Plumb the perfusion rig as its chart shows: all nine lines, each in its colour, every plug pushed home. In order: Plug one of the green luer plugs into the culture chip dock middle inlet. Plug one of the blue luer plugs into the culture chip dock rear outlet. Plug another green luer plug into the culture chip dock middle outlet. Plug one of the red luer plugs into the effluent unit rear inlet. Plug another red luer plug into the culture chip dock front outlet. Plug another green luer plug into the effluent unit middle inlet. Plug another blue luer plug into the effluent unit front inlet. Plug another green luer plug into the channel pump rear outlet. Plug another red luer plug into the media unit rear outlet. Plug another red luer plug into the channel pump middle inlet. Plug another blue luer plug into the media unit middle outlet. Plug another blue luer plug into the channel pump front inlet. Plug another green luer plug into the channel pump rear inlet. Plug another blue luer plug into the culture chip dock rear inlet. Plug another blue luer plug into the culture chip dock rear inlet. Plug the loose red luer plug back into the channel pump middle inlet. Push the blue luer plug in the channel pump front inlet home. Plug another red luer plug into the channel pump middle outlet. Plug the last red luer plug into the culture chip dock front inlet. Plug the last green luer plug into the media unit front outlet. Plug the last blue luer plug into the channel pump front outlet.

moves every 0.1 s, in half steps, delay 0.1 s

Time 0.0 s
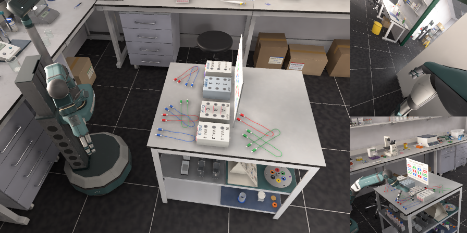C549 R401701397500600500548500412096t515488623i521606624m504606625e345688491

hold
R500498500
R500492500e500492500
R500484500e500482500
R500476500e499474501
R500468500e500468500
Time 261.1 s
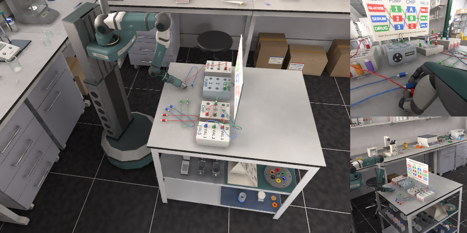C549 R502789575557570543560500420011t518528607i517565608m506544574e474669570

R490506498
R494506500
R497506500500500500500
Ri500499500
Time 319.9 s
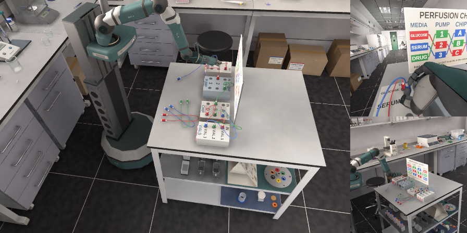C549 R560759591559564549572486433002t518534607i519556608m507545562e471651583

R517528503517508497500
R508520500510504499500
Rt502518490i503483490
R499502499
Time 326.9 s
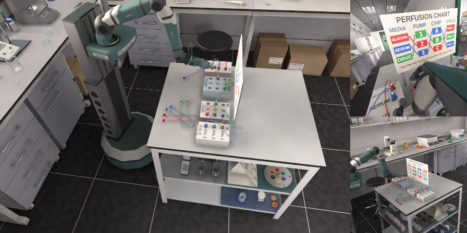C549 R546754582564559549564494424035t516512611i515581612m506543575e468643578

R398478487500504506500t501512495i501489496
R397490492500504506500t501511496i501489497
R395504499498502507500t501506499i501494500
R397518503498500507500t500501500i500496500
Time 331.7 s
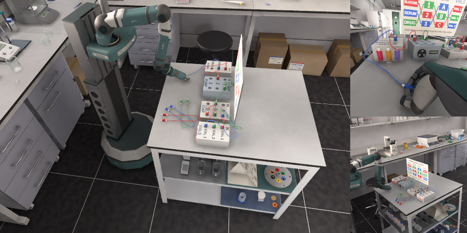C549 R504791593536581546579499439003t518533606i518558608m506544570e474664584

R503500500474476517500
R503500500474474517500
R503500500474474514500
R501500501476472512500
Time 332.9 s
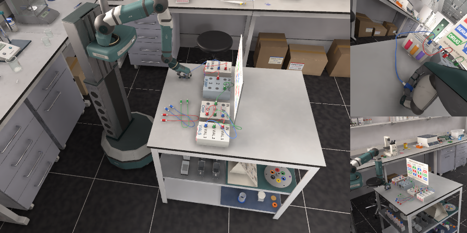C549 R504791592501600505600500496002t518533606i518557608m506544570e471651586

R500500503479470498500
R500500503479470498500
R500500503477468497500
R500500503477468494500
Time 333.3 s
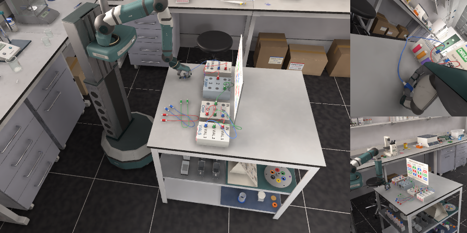C549 R504791592502599490598500519002t518533606i518557608m506544570e471650588

R499500501479470493500
R499500501479470493500
R499500501477470491500
R499500501479472490500
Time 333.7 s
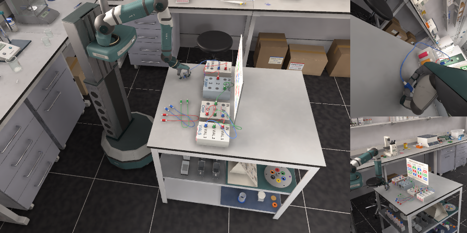C549 R504791592511596475592499540002t518533606i518557608m506544570e471651589

R499502501478472488500
R501502501478472486500
R499502501478474486500
R499502501478474483500
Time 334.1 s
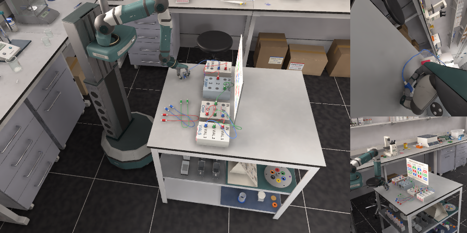C549 R505790592526589464581499558002t518533606i519557607m506544570e471653591

R497502500476476481500
R497502500478476480500
R497502500478478477500
R497502500478480477500
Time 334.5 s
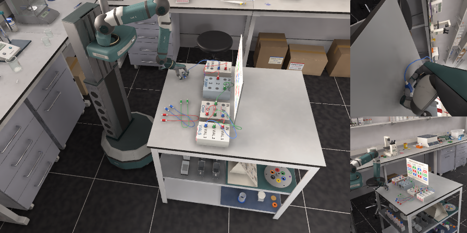C549 R505790592545578456570500571002t518533606i518557608m506544570e473658593

R497502500482484481500
R500502500487490484500
hold
R500502500497498497500
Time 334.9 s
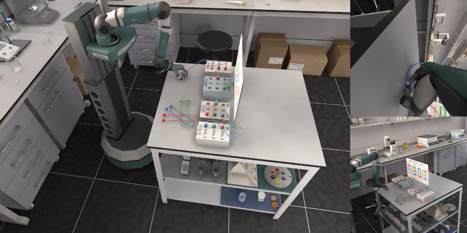C549 R505790592559566453562500578002t518533606i518557608m506544570e474664594

hold
hold
Rt500502500i501497499
R501500499t501507497i502492496m500500499
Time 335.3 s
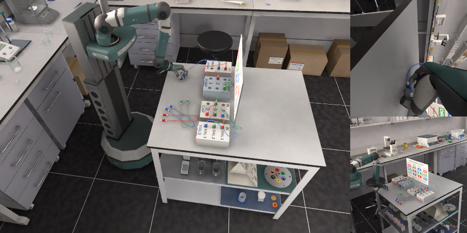C549 R505790592559565453562500579002t518533606i518557608m506544570e474665594

R501492499503502500500t501513494i502487492m500500497
R501480499506504500500t502516492i503485491
R503466497514510500500m500500497
R506456494520514500500t502516492i500485491m500500497
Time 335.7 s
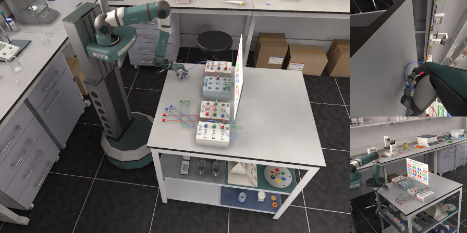C549 R506787592558567454563498577000t517535605i520556607m506544568e473663594

R509454494525518500500i503484490m500500497
R510458493528522500500
R513460490531524500500m500501498
R514460489531524500500
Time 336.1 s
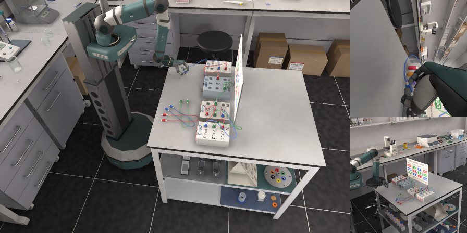C549 R507778591552575460574485566000t517535606i519556608m506544564e472654592

R514462489531522498500
R516464487530522499500
R520466486530522499500
R521468485531524498500
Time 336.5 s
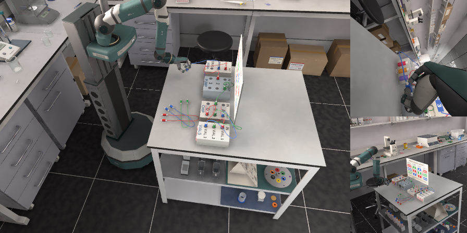C549 R510771589546583469583472548000t517535606i519556608m506545563e469646589

R523470483531524498500
R523472483530522499500
R524472482530522496500
R526476481530522496500
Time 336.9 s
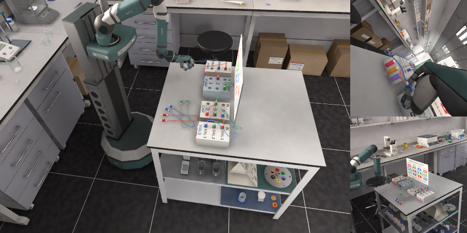C549 R515764586543589483589461523000t517535606i519556608m506545563e466639584

R529478481531522498500
R530480479531522498500
R529482478530522496500
R529482478531522495500
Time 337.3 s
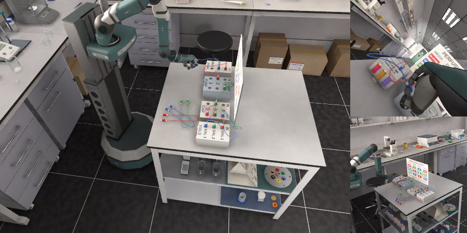C549 R521760583543590495590457502000t517535606i519556608m506545563e465637582

R530486476531522495500
R530488476531522495500
R530490476531522495500
R530492476531522495500
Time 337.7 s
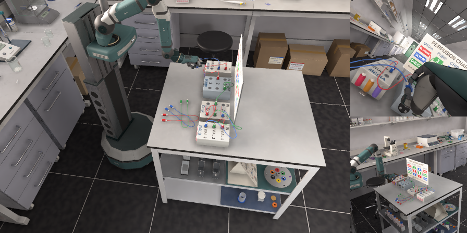C549 R527757579546588508587456478000t517535606i519556608m506545563e465637579

R533494476531520495500
R533496476530520493500
R531500475531520492500
R531502475533520493500
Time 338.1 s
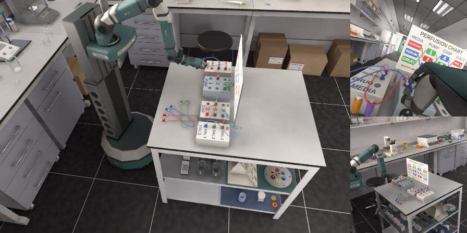C549 R534756575552583520581460456000t517535606i519556608m506545563e465638576

R531502475533520493500
R531504475531520492500
R531510475531520492500
R530514476531518492500
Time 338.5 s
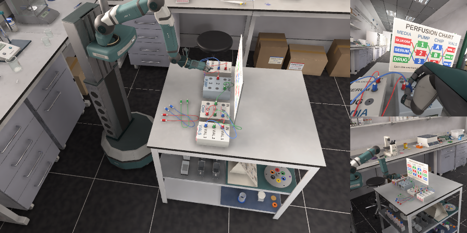C549 R541757570560574531571469437000t517535606i519556608m506545563e467642573

R529518478531518492500t503515492i503484489
R527520479531518492500
R524526479531516492500
R520530483526514492500
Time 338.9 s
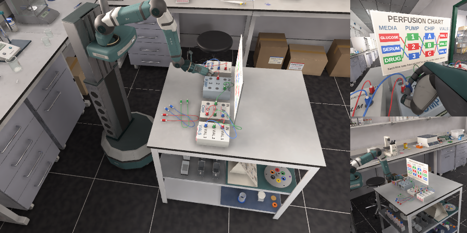C549 R548760567568562539561482423000t518535606i519556608m506545563e469649571

R513528487517510495500
R506520492509506497500
R501510496
hold
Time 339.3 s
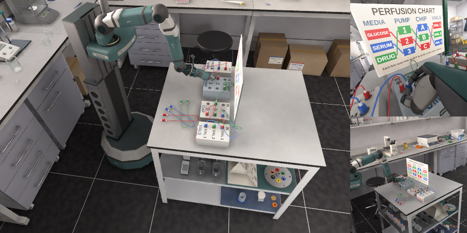C549 R550765565572555542556490418000t518535606i519556608m506545563e471657570

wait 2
R500508500501500501500
R500516500
R498516507
R496508516500498500500
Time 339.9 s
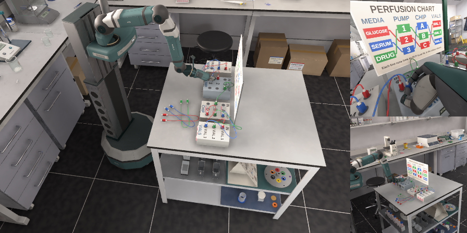C549 R551767565572556542556490417000t518535606i519556608m506545563e472658569

R494502520500496500500
R494500520
R497502511500498500500
R500502506
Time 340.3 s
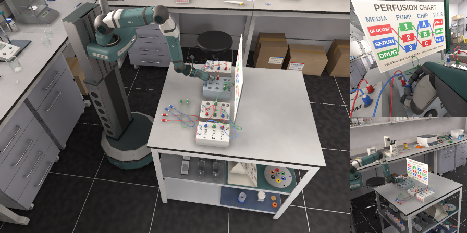C549 R550768568571556543557490419000t518535606i519556608m506545563e472659571

R501504501
R501506499
hold
R500506500
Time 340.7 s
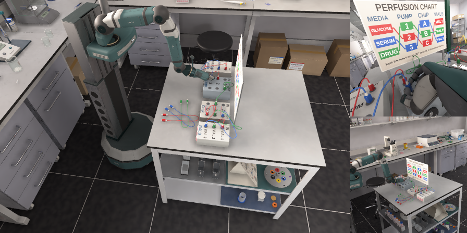C549 R550769569571556544558490419000t518535605i519556608m506545563e472660571

R499504504
R497504506
R494504503
R493504498
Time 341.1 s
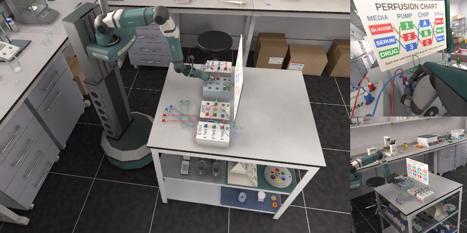C549 R550769569571556544558490419000t518535605i519556608m506545563e473660571

R494504494
R499506493
R503506494
R506504500
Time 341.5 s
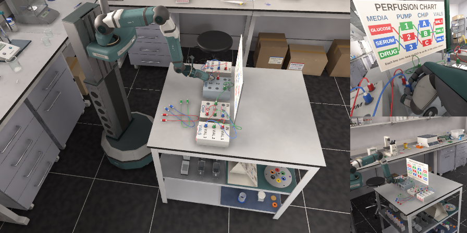C549 R550769568571556543557490419000t519535605i519556608m506545563e472660571

R503506503
R497506503
R490508498
R486510497
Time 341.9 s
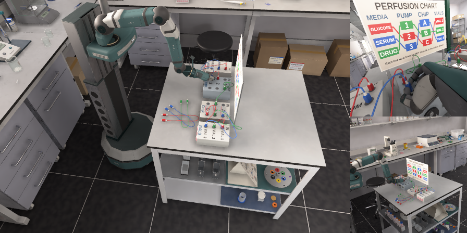C549 R550769569571556543558490419000t519535605i519556608m506545563e473660571

R486512497t501514494i503484488
hold
hold
hold
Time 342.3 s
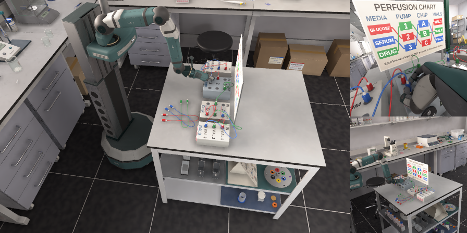C549 R549769568571555543557490419000t520535606i519556608m506545563e473661571

R492514500
R492518500
R492520500
R492520500
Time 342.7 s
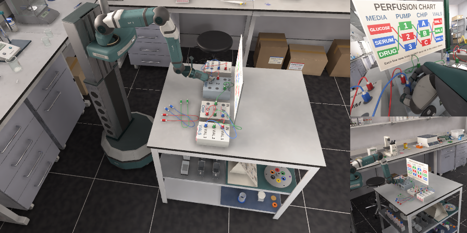C549 R549770568571555543557490419000t520535606i520556608m506545563e473661571

R492520500
R492516500501500501500
hold
hold
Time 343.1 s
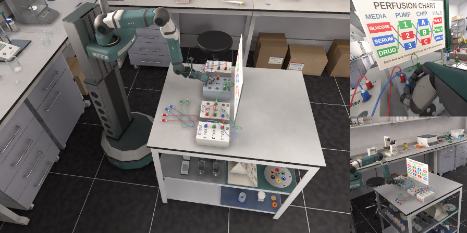C549 R549771568571555543557489419000t520535606i520556608m506545563e473662571

R492510500t499515491i502484490
R492504500
hold
hold
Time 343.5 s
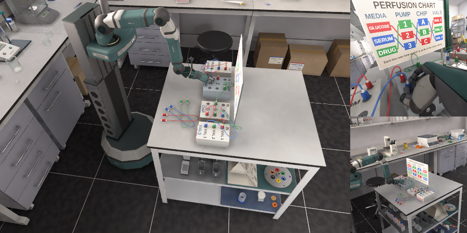C549 R549771568571556543557490419000t520535606i520556608m506545563e473662571

R499498499500500500500
hold
hold
R497500500
R500500500
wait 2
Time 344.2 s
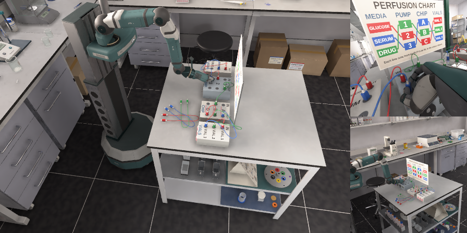C549 R549771568571555543557490419000t519535606i520556608m506545563e473662571

R499500499
R500500500
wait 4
R499502499t500509496i501491495
R494504500t500501500i500499500
R492506500t500498500i500502500
Rt500496500i500504500
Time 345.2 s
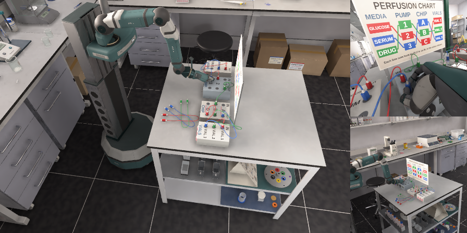C549 R549771568571555543557490419001t520535607i519557609m506545563e473662571

Rt498494500i499507499m500499502
Rt498492501i499507499m500500503
Rt497493501i499504499m500499508
Rt496495500i499501500m500499507
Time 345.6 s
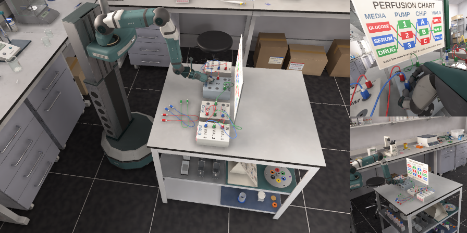C549 R548771568571556543557490419011t520528606i518565608m506544566e473662571

Rt496497500m500500506
Rt496498500m500500503
Rt496499500i500499500m500500502
R499504499500500500500
Rt496500500
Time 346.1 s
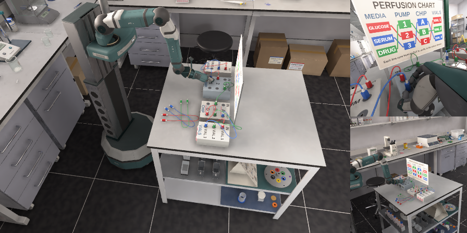C549 R548771568571556543557491418013t518526606i518565608m506543574e473662571

R496502499t493486501i498513499
R493498496t492482506i497517504
R486490494500502500500t493481505
R478484488t493484504i499506503
R472476486497504500500t493489502
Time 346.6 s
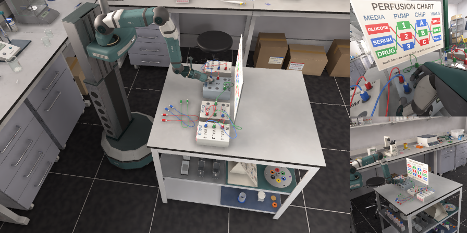C549 R547770567571556543556491418035t515511611i515580611m506543574e472660570

R468468481
R466462480496502501500t503506499
R464454477490502507500t506510498
R461448474483498511500t505509498
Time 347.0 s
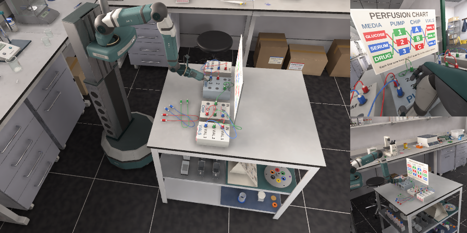C549 R539763563572558539555489417042t511505612i515581612m506543574e469649567

R455446471476494518500
R451450467471492522500t501502500
R448456464469490525500
R444466460469490525500t502510496i502489496
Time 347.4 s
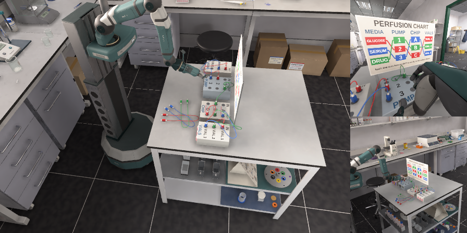C549 R531754557563570532559483421035t515512611i515581612m506543574e463637565

R441474457470490527500t502512495i502488496
R440486455471490528500
R441496454471488528500
R443508453473488527500t500500499i501496498
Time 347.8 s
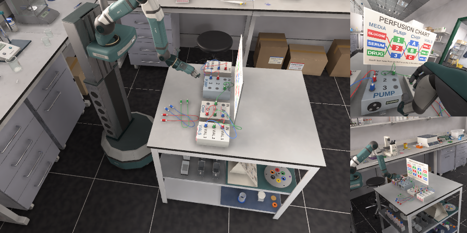C549 R518749548547586519568478430019t517523607i517570608m506543574e454625562

R443522453474486528500t500498500i500498500
R447534457476486529500t500502500
R452546460478484529500i500497499
R461556466478480529500t501509497i502491496m500500498
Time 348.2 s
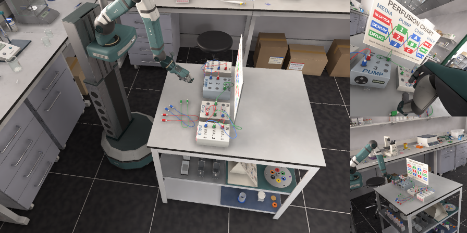C549 R506753538528596505578480441017t517523606i517568608m506543574e450623557

R469564471480478528500t500501500i500499500m500500501
R476568478481476527500t500500501i499504502
R482570484483474525500i499505502
R486568489486476522500
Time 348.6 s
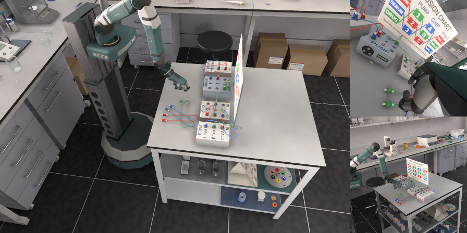C549 R498766532508599493590490457012t517527606i518565607m506543574e453630551

R492564494490478518500
R496552496491482514500
R499536499494488508500
R500520500
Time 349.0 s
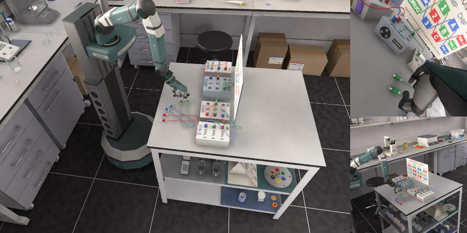C549 R496780529495599484596500473013t517527607i517567608m506543575e458641548

hold
hold
hold
hold
R499506493
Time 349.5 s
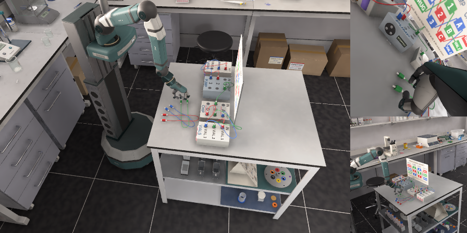C549 R496782530495599484597500474013t517527607i517567608m506543575e459642548

R499514484500502500500
R500524477500504500500
R499530476500506500500
R500530483
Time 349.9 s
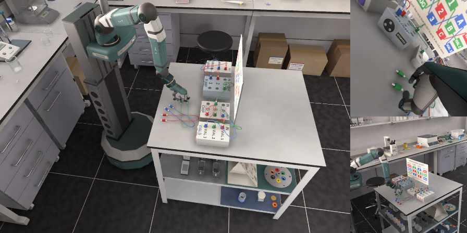C549 R496785527495598483596501473013t517527607i517567608m506543575e459645546

R500524497499500499500
R500514511499496499500
R500506523500496500500
R501502521500496500500
